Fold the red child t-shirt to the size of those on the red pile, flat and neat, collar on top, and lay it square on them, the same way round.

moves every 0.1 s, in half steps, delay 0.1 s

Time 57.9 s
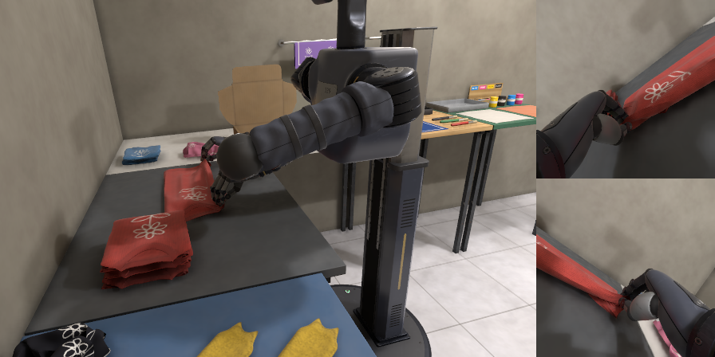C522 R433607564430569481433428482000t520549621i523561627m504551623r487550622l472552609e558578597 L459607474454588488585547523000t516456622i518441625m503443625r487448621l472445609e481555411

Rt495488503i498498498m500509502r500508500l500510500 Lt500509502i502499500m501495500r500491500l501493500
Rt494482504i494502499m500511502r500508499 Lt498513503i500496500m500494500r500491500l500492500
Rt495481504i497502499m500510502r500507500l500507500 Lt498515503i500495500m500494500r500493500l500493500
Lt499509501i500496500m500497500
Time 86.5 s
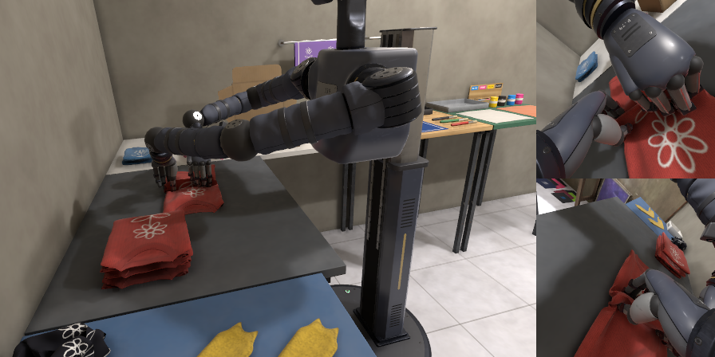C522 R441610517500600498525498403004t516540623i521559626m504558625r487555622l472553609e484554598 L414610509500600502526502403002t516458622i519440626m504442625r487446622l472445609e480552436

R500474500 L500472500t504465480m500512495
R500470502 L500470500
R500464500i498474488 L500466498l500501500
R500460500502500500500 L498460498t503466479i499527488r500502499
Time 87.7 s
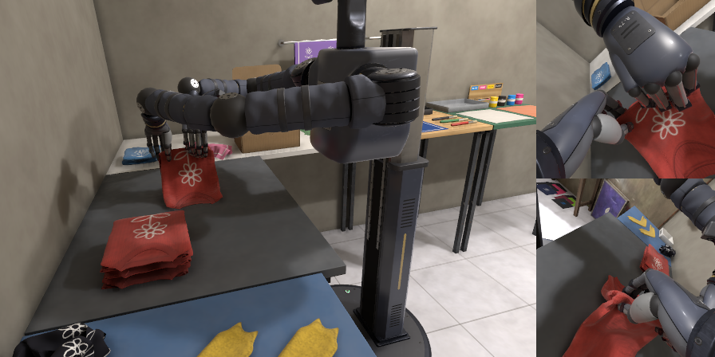C522 R441581517500600500526500403004t515540623i521559626m503558625r487554623l472553609e481545598 L414581508499600501526501403002t518457622i520439626m505442625r487448622l472446609e477535431

R503448496e493492496 L501446496e500460500
R501450496e489486494 L501450496e500456500
R501454494 L501454496e500464502
R501458494 L501460496
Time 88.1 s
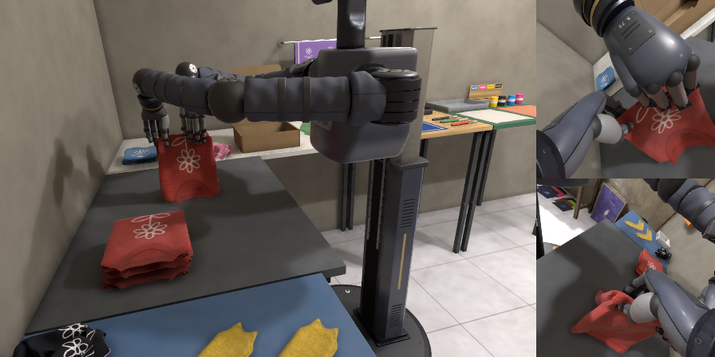C522 R441569516500600500526500403004t515540623i521559626m503558625r487554623l472553609e478543597 L415569507500600500526500403002t518457622i520439626m505442625r487448621l472446609e477527431

R501464496 L501464496498500498500
R501468496 L501468496
R501474496 L501474496
R503476496502500500500 L501476496
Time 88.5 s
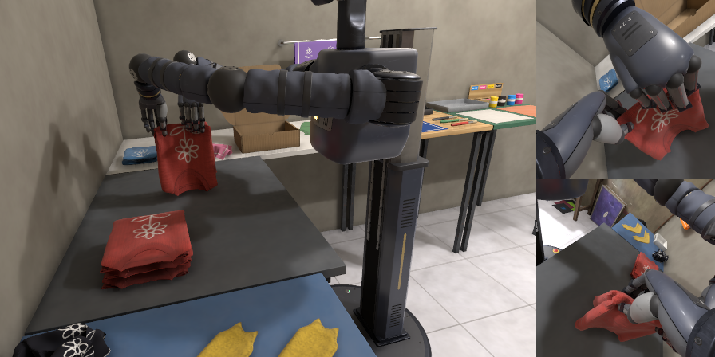C522 R441561515501600500526500403004t515540623i521559626m503558625r487554623l472553609e476541595 L415561506501600499526499403002t518457622i520439626m505442625r487448621l472446609e477523432

R501480496 L501480496
R500484498 L500484498
R500488498 L500488500
R500490498 L500490500
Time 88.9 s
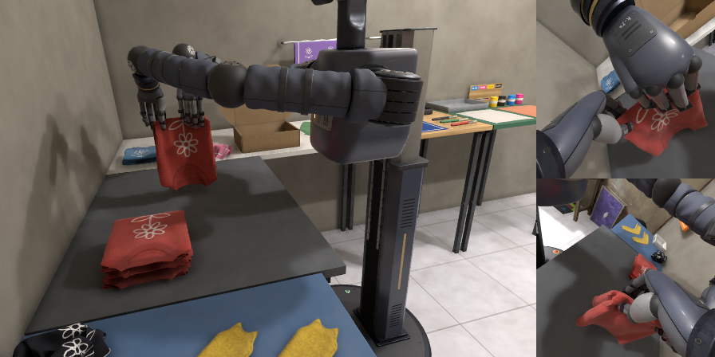C522 R441557515500600501526501403004t515540623i521559626m503558625r487554623l472553609e475540594 L415557506501600499526499403002t518457622i520439626m505442625r487448621l472446609e478521432

L500494498
hold
hold
R502498500 L500500500
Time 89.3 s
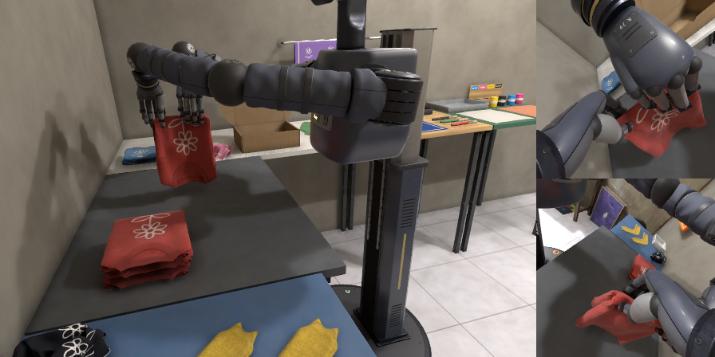C522 R441556514501600501526501403004t515540623i521559626m503558625r487554623l472553609e474540594 L415556506501600499526499403002t518457622i520439626m505442625r487448621l472446609e478521432

hold
hold
hold
hold
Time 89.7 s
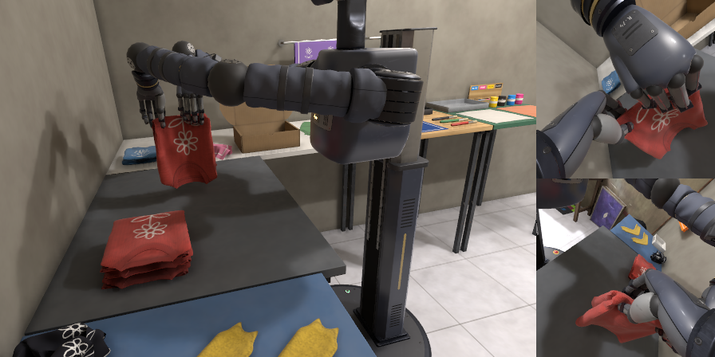C522 R441556515501600501526501403004t515540624i521559626m503558625r487554623l472553609e474540594 L415556506501600499526499403002t518457622i520439626m505442625r487448621l472446609e478521432

hold
hold
hold
hold
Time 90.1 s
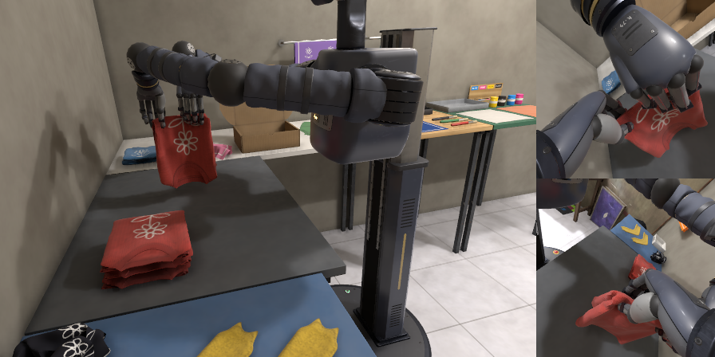C522 R441556515501600501526501403004t515540624i521559626m503558625r487554623l472553609e474540594 L415556506501600499526499403002t518457622i520439626m505442625r487448621l472446609e478521432

hold
hold
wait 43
R501498494 L501496494
R502494488 L502494490
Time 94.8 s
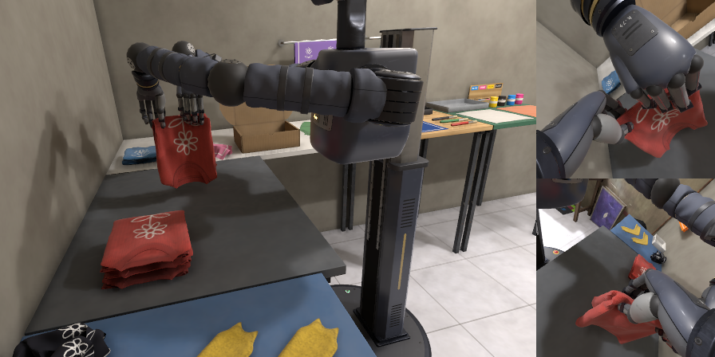C522 R441556514501600501526501403004t515540624i521559626m503558625r487554623l472553609e474540594 L415556506501600499526499403002t518457622i520439626m505442625r487448621l472446609e478521432

R501492486 L501492486
R501494486 L501492484
R503494484 L501492484e502488480
R503492484 L501492484e502482482
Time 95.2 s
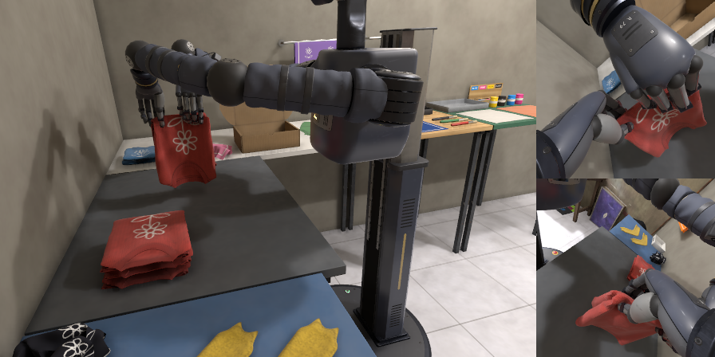C522 R442555511501600501526501403004t515540623i521559626m503558625r487554623l472553609e472539592 L415555503501600499526499403002t518457622i520439626m505442625r487448621l472446609e478519428

R502490482 L502490482
R502490480 L502490480
R503488476 L503488476
R504488472 L503488474
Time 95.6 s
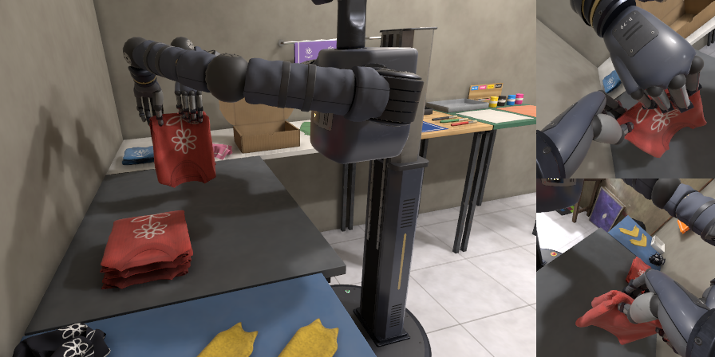C522 R442553507500600501526501403004t515540624i521559626m503558625r487554623l472553609e469539588 L415553498500600499526499403002t518457622i520439626m505442625r487448621l472446609e478517424

R502486470 L502486470
R503484468 L503486468e504486472
R503484464 L501484464
R502486462498500500500 L502484460498500500500
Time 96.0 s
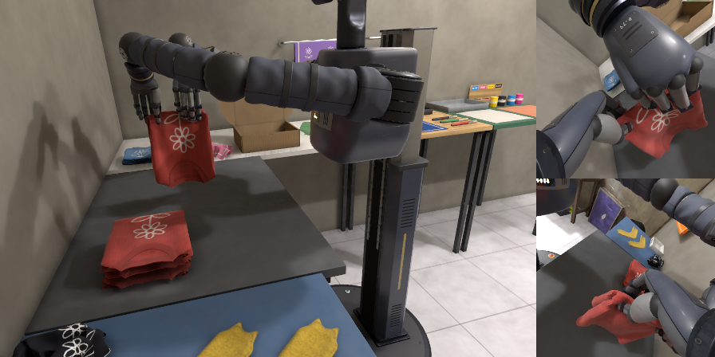C522 R443550500501600501526501403004t515540624i521559626m503558625r487554623l472553609e465537583 L416550492500600499526499403002t518457622i520439626m505442625r487448621l472446609e479515417

R501486457494500499500 L503486458494500499500
R501486455490500498500 L501486455492500498500
R503488454490500498500 L502488453490500498500
R502490449490500498500l500499500 L500490449488498500500
